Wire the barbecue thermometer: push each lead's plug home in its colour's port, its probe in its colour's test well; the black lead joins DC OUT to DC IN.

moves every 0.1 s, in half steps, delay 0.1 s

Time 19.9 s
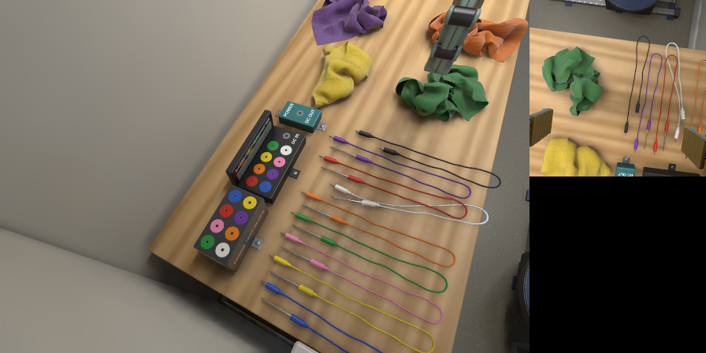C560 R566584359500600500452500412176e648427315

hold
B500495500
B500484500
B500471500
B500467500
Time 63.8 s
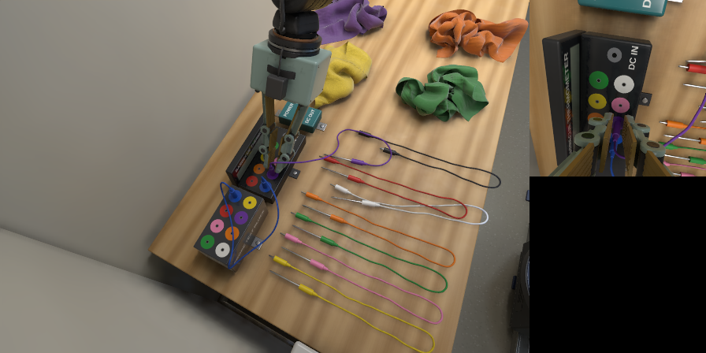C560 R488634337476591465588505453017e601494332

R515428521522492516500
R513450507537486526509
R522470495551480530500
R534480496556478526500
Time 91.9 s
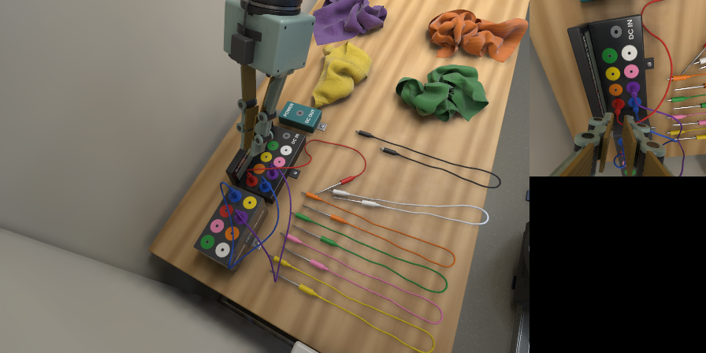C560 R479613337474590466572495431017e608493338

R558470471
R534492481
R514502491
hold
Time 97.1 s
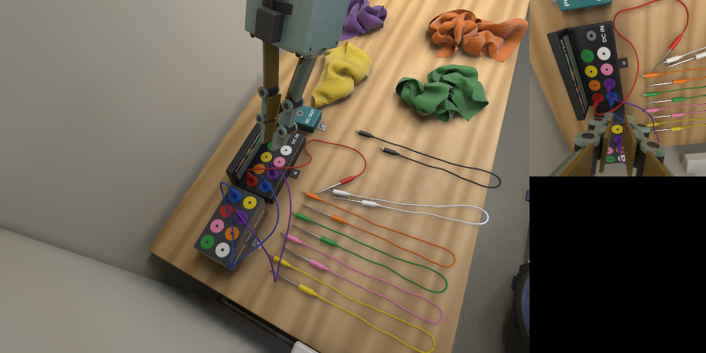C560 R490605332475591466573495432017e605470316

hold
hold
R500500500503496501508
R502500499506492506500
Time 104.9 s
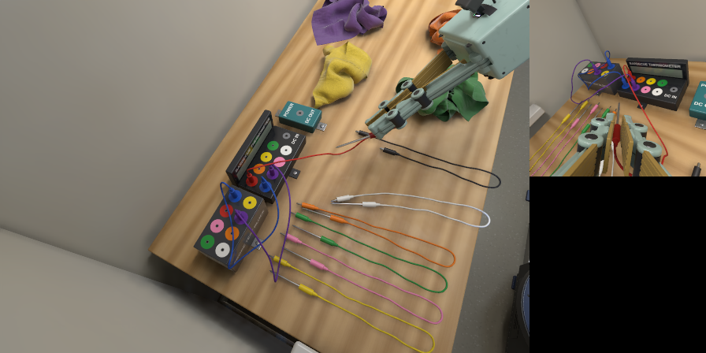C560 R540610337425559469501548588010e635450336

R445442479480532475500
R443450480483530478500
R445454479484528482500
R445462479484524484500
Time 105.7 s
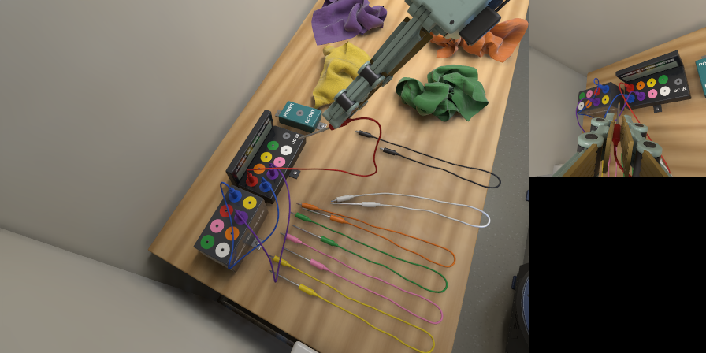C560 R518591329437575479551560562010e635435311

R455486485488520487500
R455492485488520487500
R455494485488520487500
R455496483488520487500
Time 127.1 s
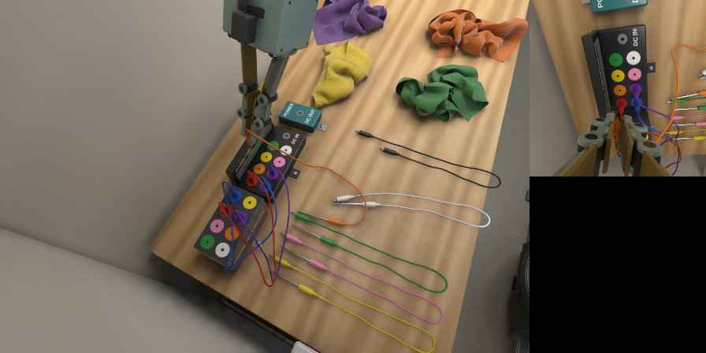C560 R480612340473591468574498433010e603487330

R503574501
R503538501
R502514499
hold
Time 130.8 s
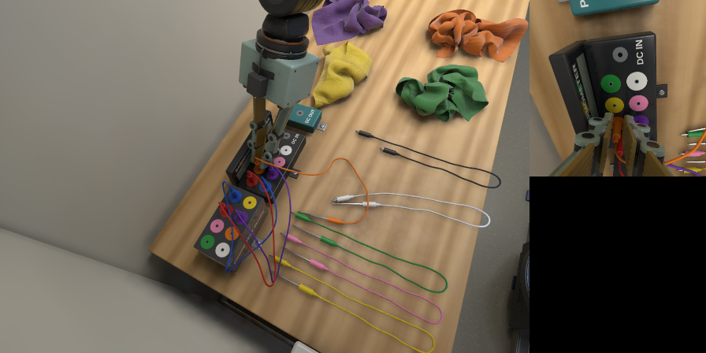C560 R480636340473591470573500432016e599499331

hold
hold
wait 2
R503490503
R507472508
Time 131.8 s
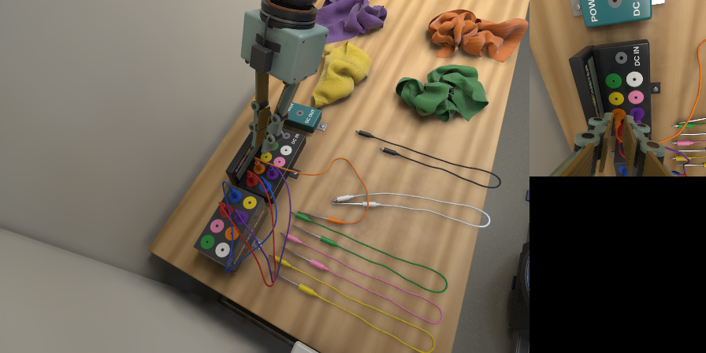C560 R483622344471592472575504434017e603489331

R513466488557452509500
R523478474560452511500
R534488462555458510500
R542492453550464507500
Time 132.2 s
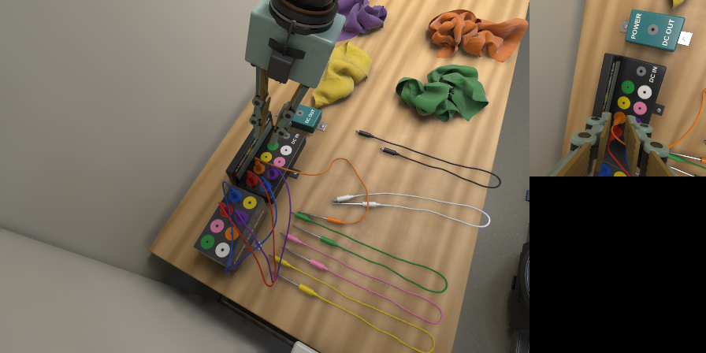C560 R487615342468595498590530468023e608472318

R542494453542470506500
R537496457533474504500
R531500465526480502500
R526500471521484500500
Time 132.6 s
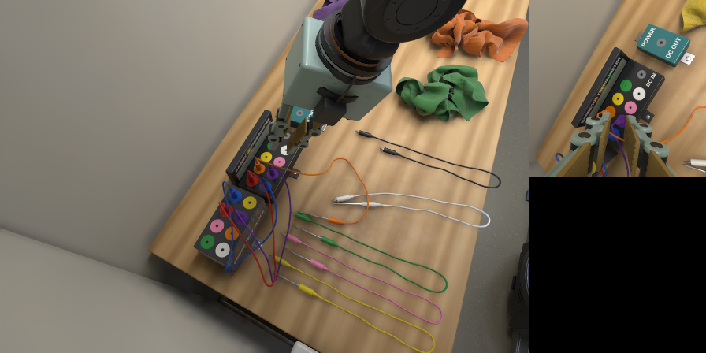C560 R495614333460590516591541498023e614458304

R522500476519486500500
R519500481517488501500
R519500481513490500500
R517500482513490500500
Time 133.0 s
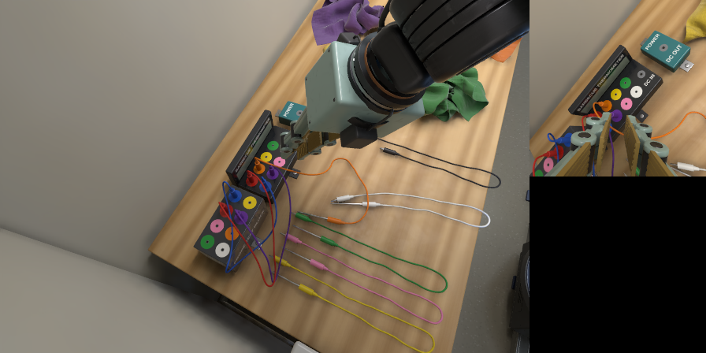C560 R500614328456587523590542512023e616453297

R518500484513490500500
R516500484513490502500
R516500484513490502500
R517500482513490502500
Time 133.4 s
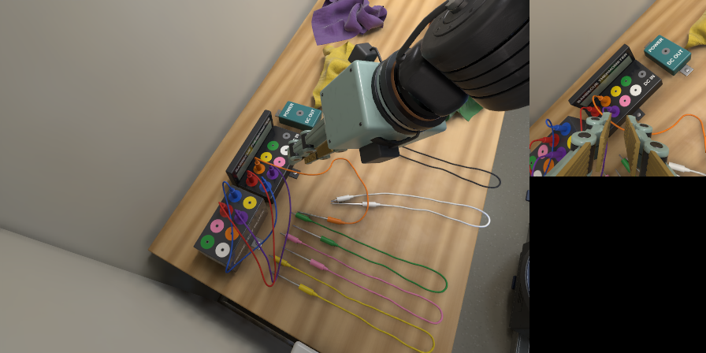C560 R504614325453584528588542523023e617451293

R519498481513490502500
R523502478516488503500
R526502475518486503500
R530500470522482504500
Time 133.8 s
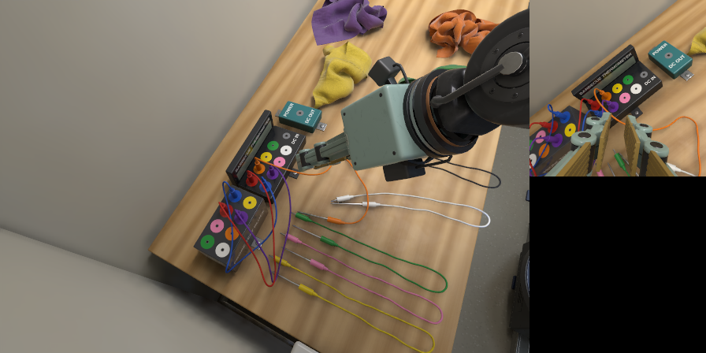C560 R508613320448579532584541535023e618449289

R537500465529478506500
R548502453536472508500
R556506445543466510500
R558518444549460510500
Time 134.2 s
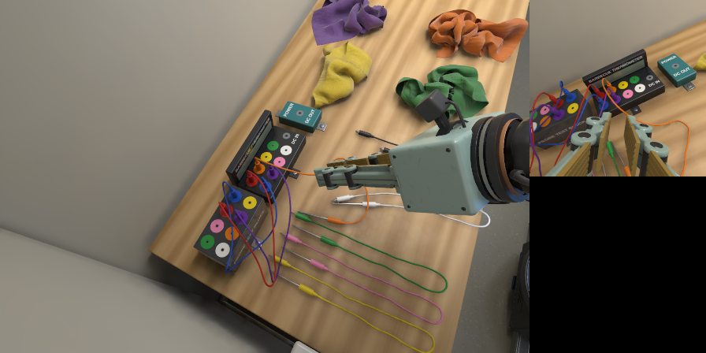C560 R517613312438569538574535558023e619448281

R551534448552458511500
R534550462552460511500
R518558478550462512500
R503572491541468510500
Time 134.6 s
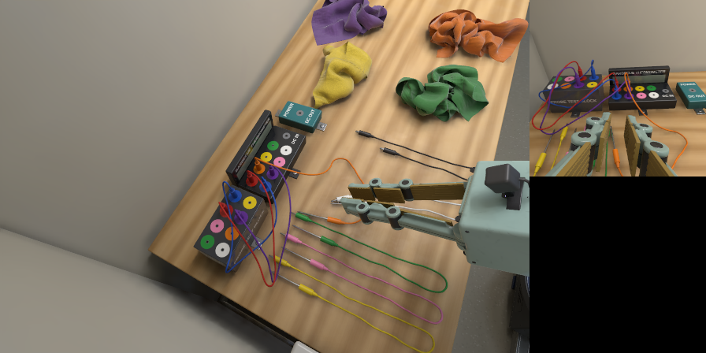C560 R526621302422550538550513586023e610459271

R490590501525480507500
R483590505512492505500
R485566507
R495534506
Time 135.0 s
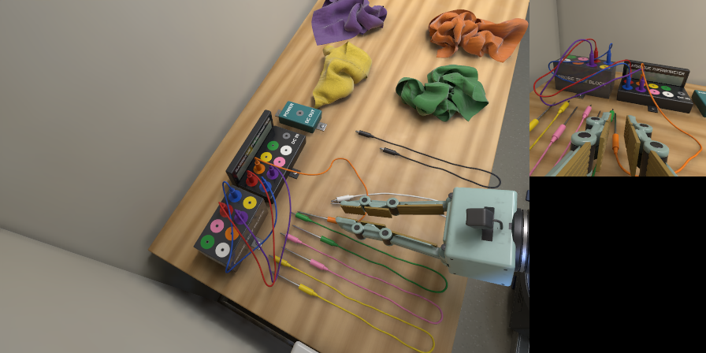C560 R524638301415541534538501592023e596483272

R497512505
hold
hold
R493508504501502497500
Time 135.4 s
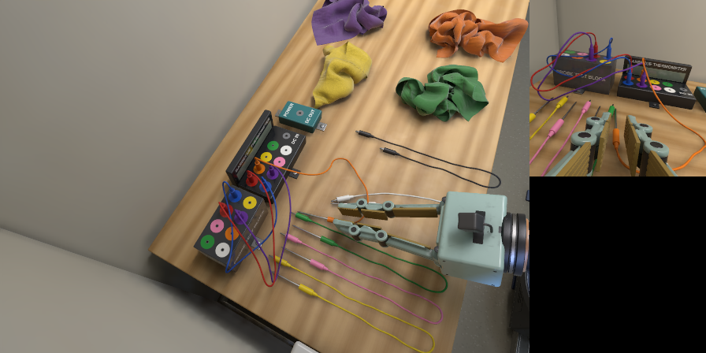C560 R524640302415540535538501592023e593488272

R486514509501504497500
R483520507499504498500
R487520506499502498500
R493520504
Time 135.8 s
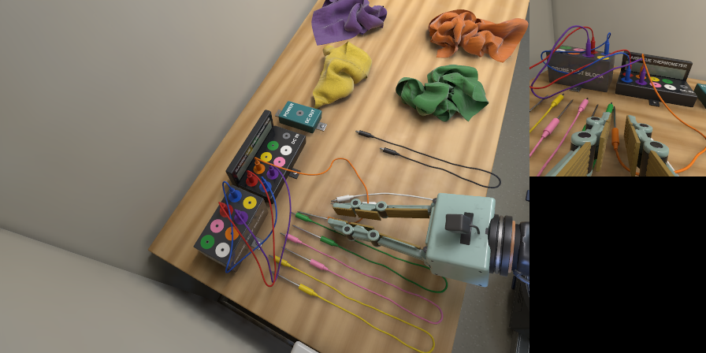C560 R521643303416541537540500592023e592490272

R497516503
R500508500
R500504500
hold
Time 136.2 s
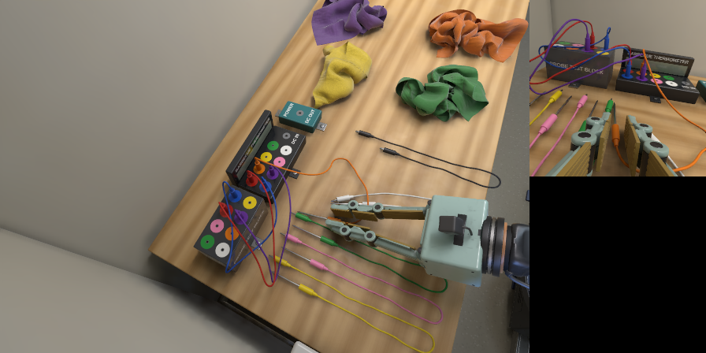C560 R520646304417541537540500592023e591493273

R500504500500500500478
hold
hold
hold
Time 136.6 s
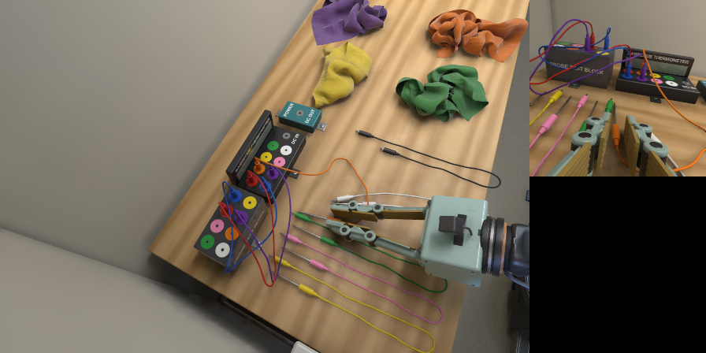C560 R520646303416541537540500592018e591493273

hold
hold
hold
hold
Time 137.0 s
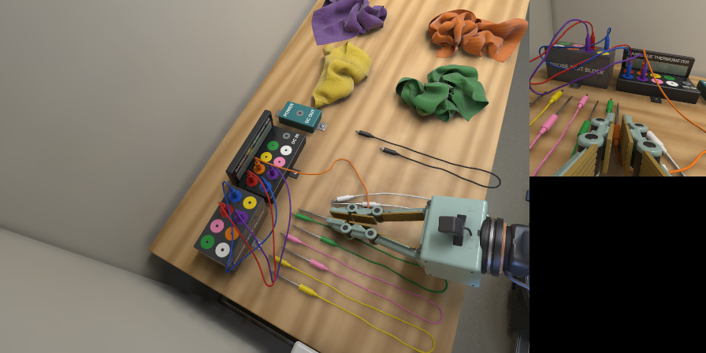C560 R520646303416541537540500592010e591493273

R503492501
R503474501
R500438500
R497406499499502498500
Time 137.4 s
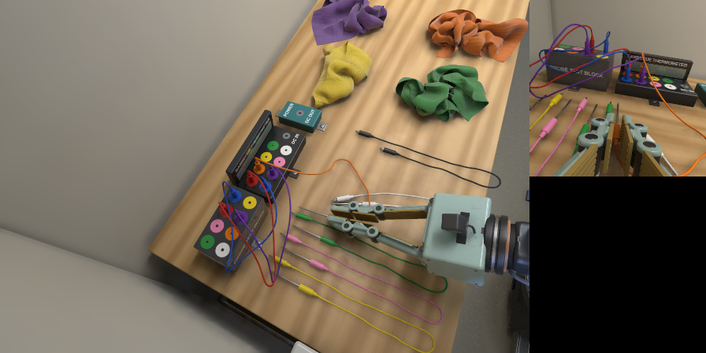C560 R521642304416541537540500592010e592491273

R500386500491504499500
R498384501482508502500
R497396503467514502500
R497412503458518499500
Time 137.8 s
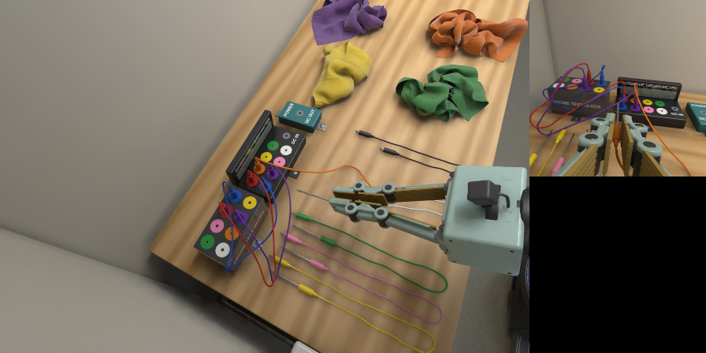C560 R520619304418544536544509589010e604468273

R495416506448520495500
R490418503441524493500
R484420501436526491500
R465428496434526489500
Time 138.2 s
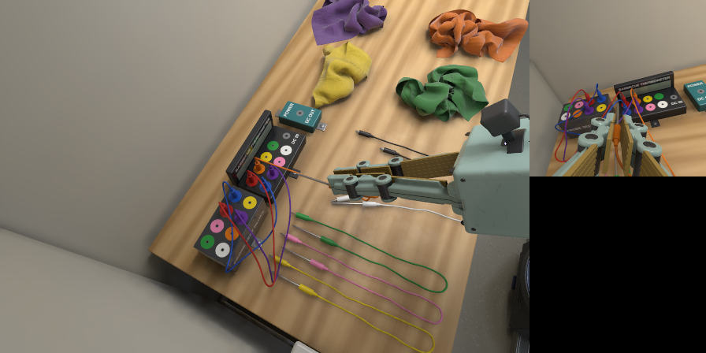C560 R519602304424558530559540571010e622445278

R446438494434528489500
R426452492436528489500
R415466491437528486500
R411478490438528484500
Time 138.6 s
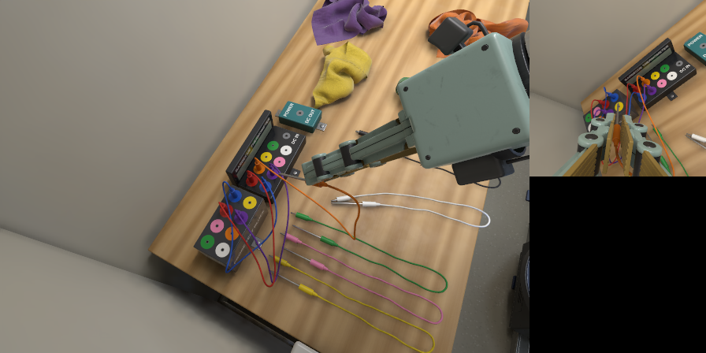C560 R507590302436575514575558532010e634433284

R409486491442530481500
R395484480447528477500
R409500484452526473500
R412504488455524478500
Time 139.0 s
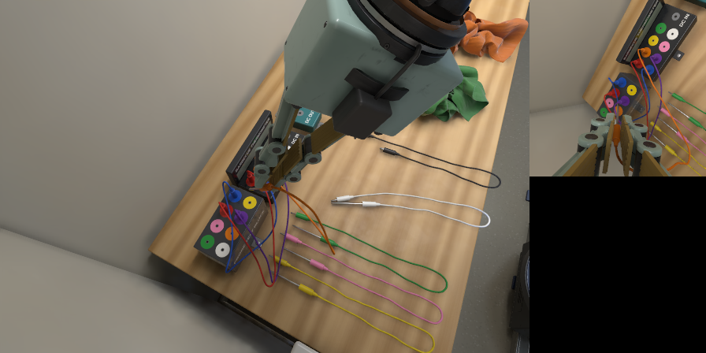C560 R488587300452587494588548491010e626442293

R421506487458522480500
R431510492464522478500
R437512494468520477500
R451520497472518477500
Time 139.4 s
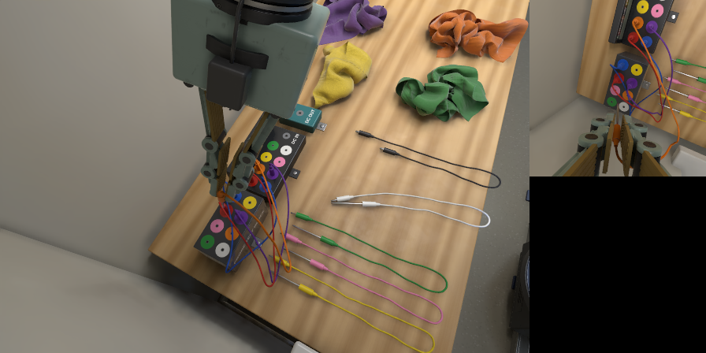C560 R473587298468592477591523465010e610461299

R467538502474518477500
R480560502478516477500
R488586502486508488500
R496600501
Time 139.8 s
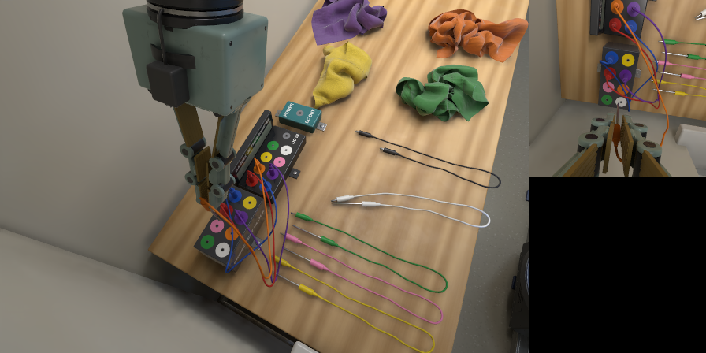C560 R467595298481592466588501453010e597486305

R501582502
R505548503
R514520506
R525508507
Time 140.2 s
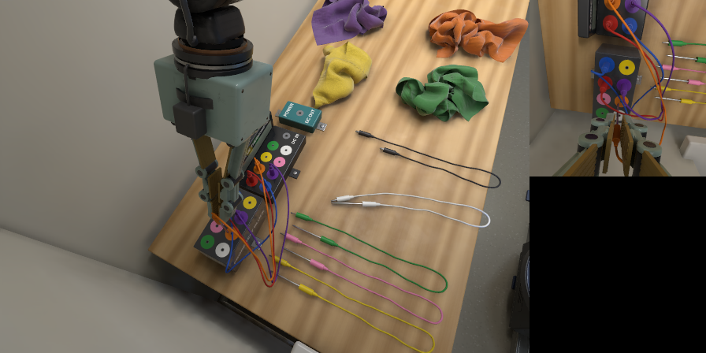C560 R467609298480591464588500453010e594494307

R533502506
R529502506
hold
R501500502
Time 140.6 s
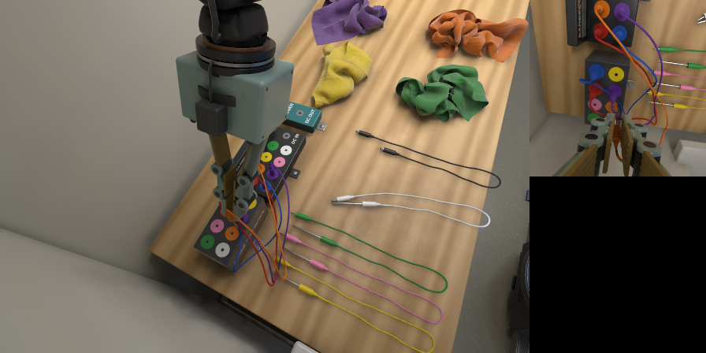C560 R473609300480591464588501452010e597487308

R484496497
R473492494
R475494493
R482498497
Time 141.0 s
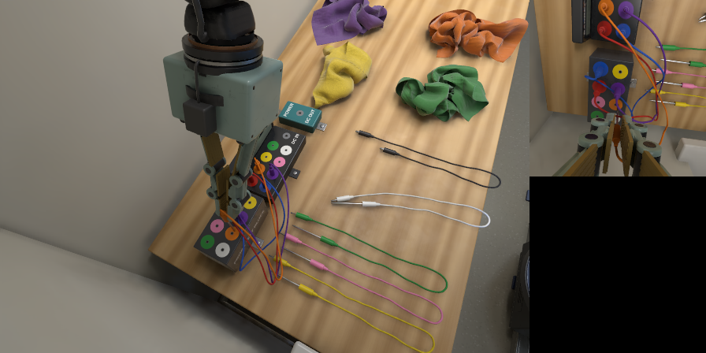C560 R469608299481592465588500453010e595490307

R491498499
hold
hold
hold
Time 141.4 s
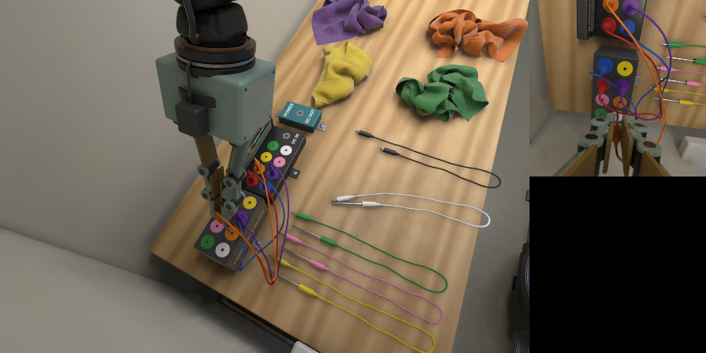C560 R468607298480591464588500453010e594493307

hold
hold
R500502500501500496500
R501506497500500494500
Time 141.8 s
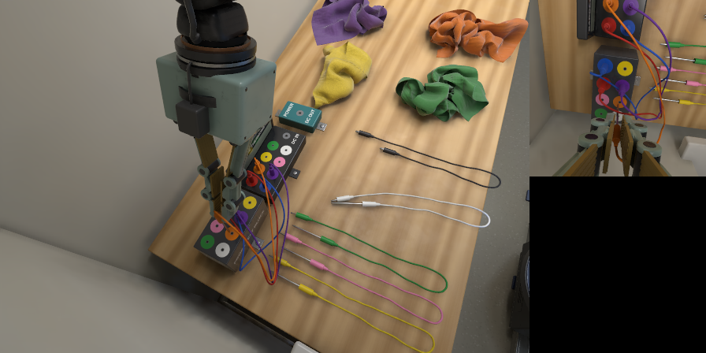C560 R468607298481591464588500453010e594492307

R499510498
R499510498
R498508501
R500510500
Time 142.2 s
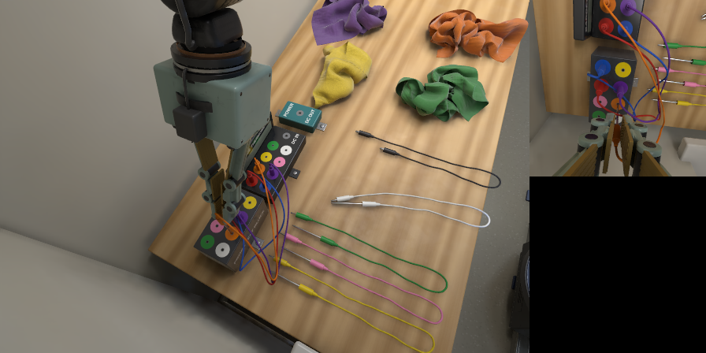C560 R468609298483592465588498453010e593496307

hold
hold
hold
hold
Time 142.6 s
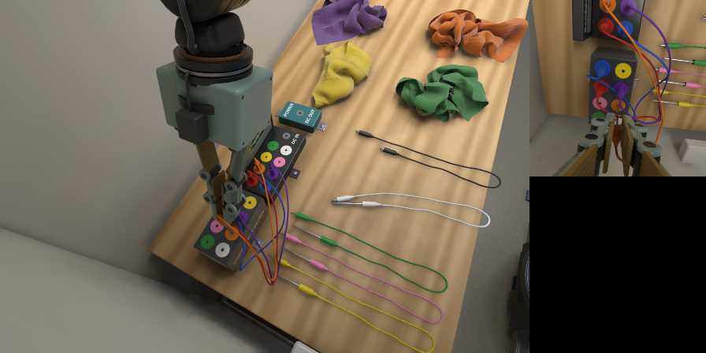C560 R468610298483592465588498453010e593496307

hold
R500516500
R500530500500500500510
R500528500500500500507
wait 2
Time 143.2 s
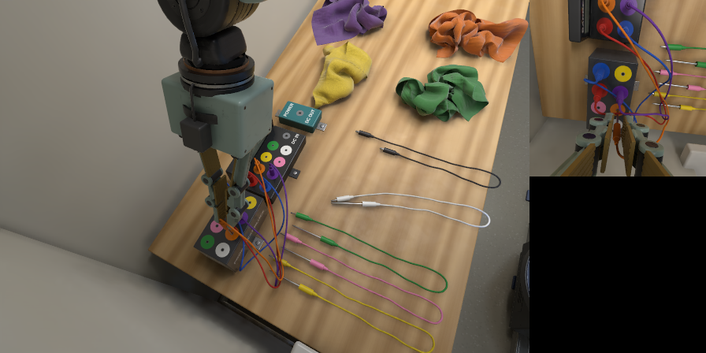C560 R468615298483592464588498453020e592498307

R500498500
R500484500
R499470498
R500472500
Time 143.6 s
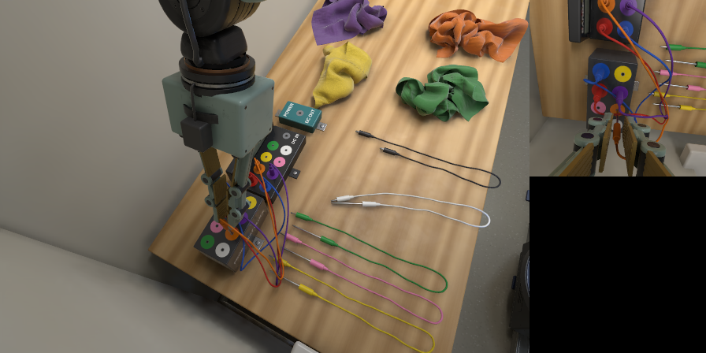C560 R468613298483592465588498453017e592497307

hold
hold
R499500498500500500483
hold
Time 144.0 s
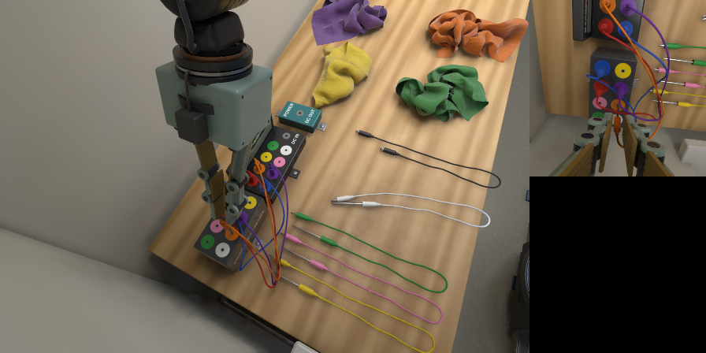C560 R468610298483592465588498453017e593496307

hold
hold
hold
hold
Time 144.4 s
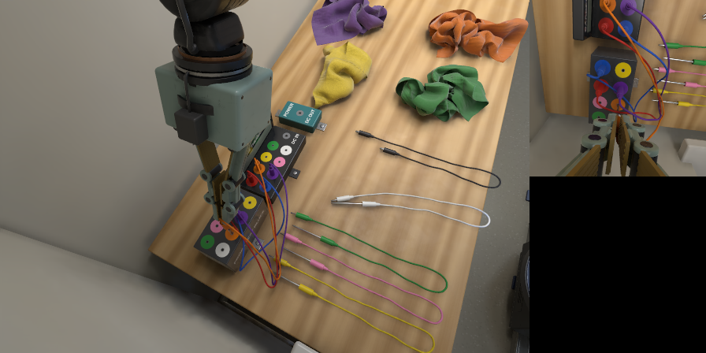C560 R468610298483592465588498453004e593496306

hold
R500508500
R500518500
R500532500
R500544500
R501552502
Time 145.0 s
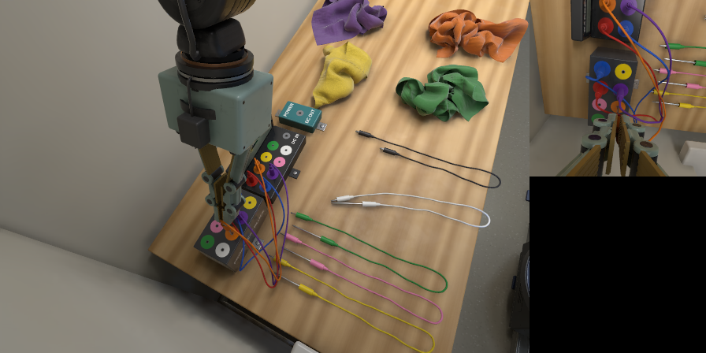C560 R468613298483592465588498453004e592497307

R500556500
R500548500
R500538500
R500532500
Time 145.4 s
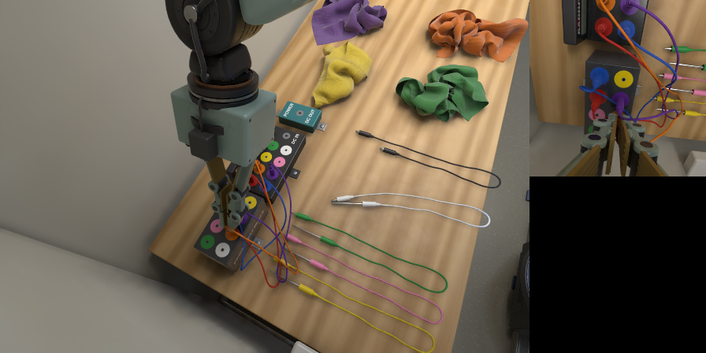C560 R468620298482592464588499453005e591501307

R500534500
hold
hold
R500518500
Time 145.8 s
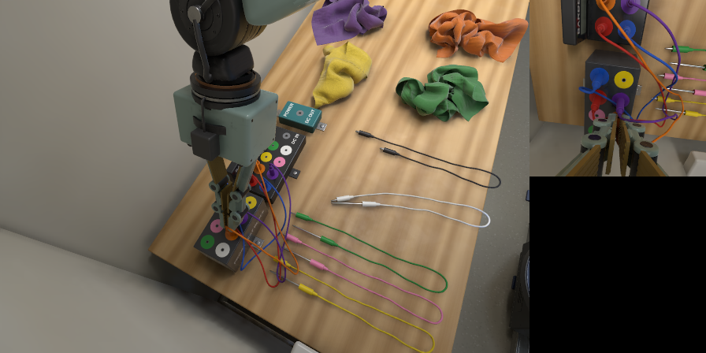C560 R468620298482591463588499453005e591501308

R500504500503500497511
R500500500
hold
hold
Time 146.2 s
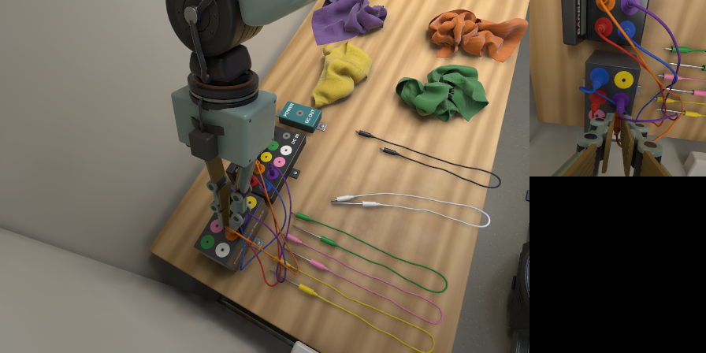C560 R468620298483592464588498453017e591501307

hold
hold
hold
R502490506
R505476511
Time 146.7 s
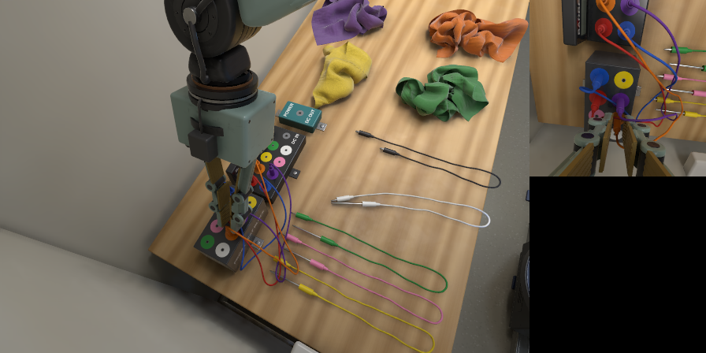C560 R468620298483592464588498453017e591501307

R511448522501500504500
R513430527505498509500
R513436521512490524500
R507462508519482534503
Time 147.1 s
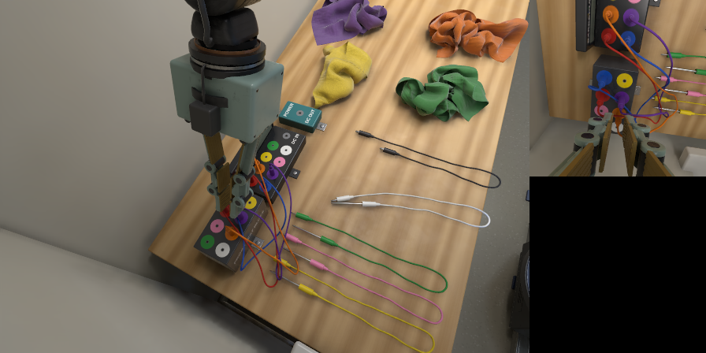C560 R470609303478592466589504454017e595492309

R515482493526478538500
R524490484533478538500
R544492472542476535500
R557494461549474531500
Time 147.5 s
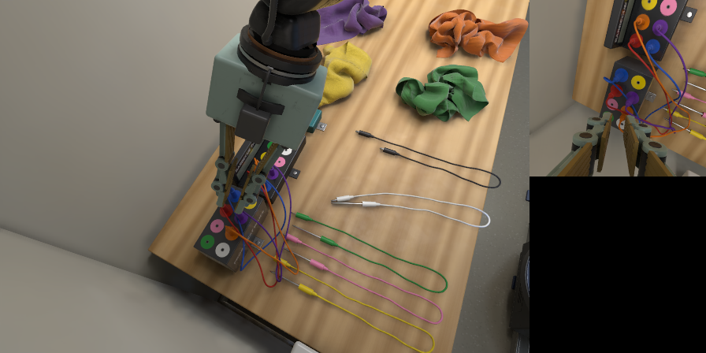C560 R474605301457588478589537472020e606469304

R558494457547476523500
R546496467538482513500
R534500475530486508500
R530502476525488507500
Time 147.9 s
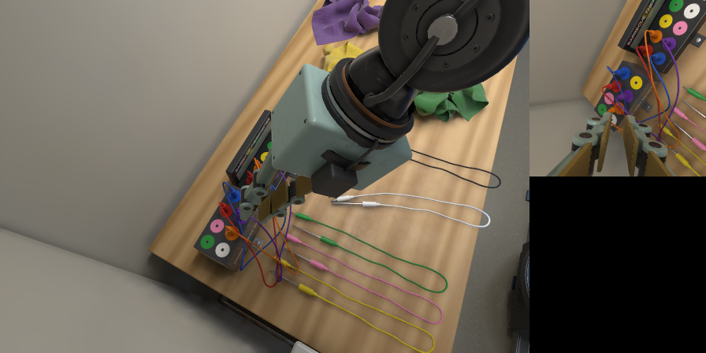C560 R484604294444583497583556500020e616453291

R528500476523488507500
R524502482517488507500
R518504490512492505500
R516504497511494501500
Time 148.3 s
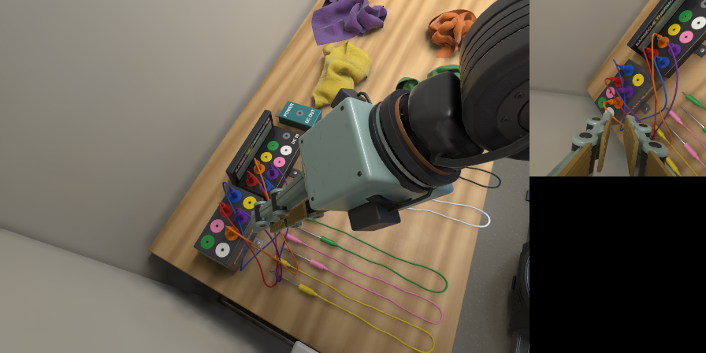C560 R489604289439579504579560516020e619448283

R516502497513494500500
R515500495513496502500
R515500493511496503500
R514502491511496503500
